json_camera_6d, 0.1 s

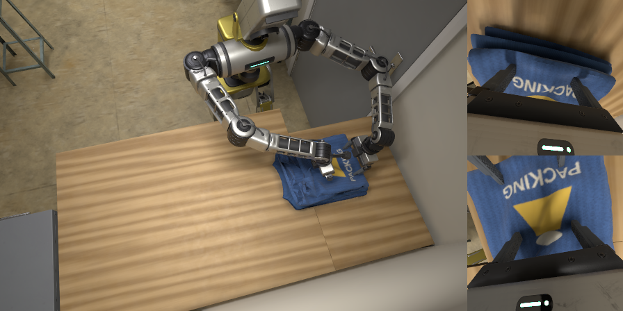R 375 46 1227, 34 27 90, 23 90 -36, 99. L 494 20 1259, -20 41 89, 24 90 -36, 109. Base. Camera 1223, 3 -38 -93
{"right": {"position": [0.375, 0.046, 1.227], "rotation": [0.912, -0.333, -0.241, 0.234, 0.902, -0.363], "gripper": 0.099}, "left": {"position": [0.494, 0.020, 1.259], "rotation": [0.951, -0.142, 0.275, 0.239, 0.902, -0.360], "gripper": 0.109}, "base": [0.000, 0.000, 0.000]}

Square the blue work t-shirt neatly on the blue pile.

{"right": {"position": [0.370, 0.048, 1.231], "rotation": [0.912, -0.333, -0.241, 0.234, 0.902, -0.362], "gripper": 0.099}, "left": {"position": [0.494, 0.020, 1.263], "rotation": [0.951, -0.141, 0.274, 0.237, 0.903, -0.358], "gripper": 0.109}, "base": [0.000, 0.000, 0.000]}
